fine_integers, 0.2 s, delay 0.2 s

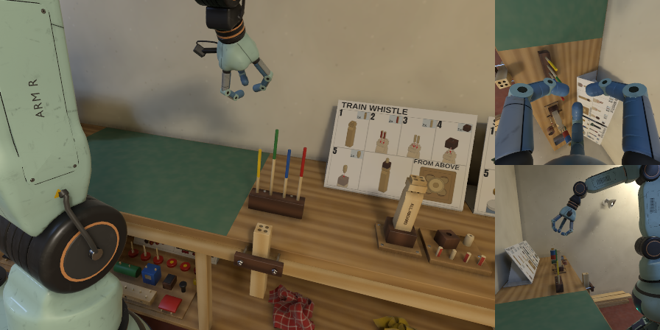R 444 20 351, 53 4 -85, 82 -28 50, 28, tips 0 -22 133, 19 11 133, -19 11 133. Camera -173 -370 525, 75 47 -46, 54 -84 4
44434,2002,35060,22039,16649,6603,2833,0,-2219,13283,1924,1098,13287,-1925,1099,13286

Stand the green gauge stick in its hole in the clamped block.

45855,-106,34154,26853,13598,6744,2844,0,-2159,13264,1880,1062,13291,-1881,1061,13291
